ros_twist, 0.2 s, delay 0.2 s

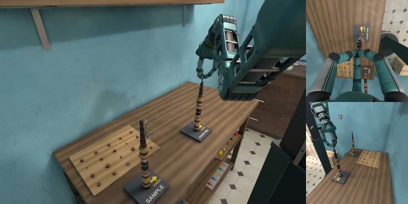R -54 -524 342, 3 -12 -99, -2 99 -12, 5, tips 0 -11 152, 10 6 151, -9 5 152. Base. Camera 316 163 625, -16 -86 -49, -98 20 -3

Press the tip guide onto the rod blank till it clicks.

twist: {linear: {x: 0.000, y: 0.001, z: -0.002}, angular: {x: 0.00, y: 0.00, z: 0.00}}
gripper: {position: 0.017}
thumb: {thumb_x: 0.000, thumb_y: 0.005, thumb_z: -0.005}
index: {index_x: -0.008, index_y: -0.002, index_z: -0.008}
middle: {middle_x: 0.008, middle_y: -0.005, middle_z: -0.008}
cmd_vel: {linear: {x: 0.000, y: 0.000}, angular: {z: 0.00}}
